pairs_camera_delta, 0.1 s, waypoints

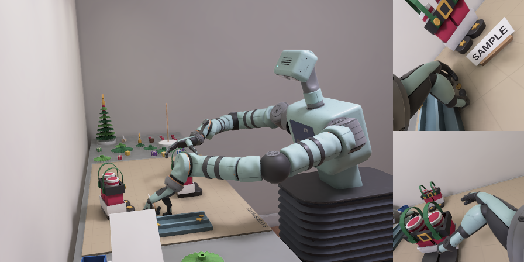R -61 95 1578, -7 62 -78, -99 3 11, 81, tips 13 -20 98, 18 99 98, 3 99 100. L -125 286 1296, 2 98 20, 96 -7 25, 16, tips 14 -19 90, 14 -59 91, 6 -37 61. Base. Camera 539, -3 -98 -20

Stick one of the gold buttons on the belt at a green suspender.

R: position x=-1 y=+0 z=+0 rotation rx=+0.2 ry=-0.2 rz=+0.0 thumb thumb_x=+0 thumb_y=-1 thumb_z=+0 index index_x=+0 index_y=+0 index_z=+0 middle middle_x=+0 middle_y=+0 middle_z=+0 | L: position x=+0 y=+1 z=+0 rotation rx=-0.4 ry=+0.0 rz=+0.4 grip=-13 thumb thumb_x=+1 thumb_y=-12 thumb_z=-3 index index_x=+2 index_y=+12 index_z=-4 middle middle_x=+0 middle_y=+0 middle_z=-2 | base forward=-1 left=+1 turn_left=+0.0
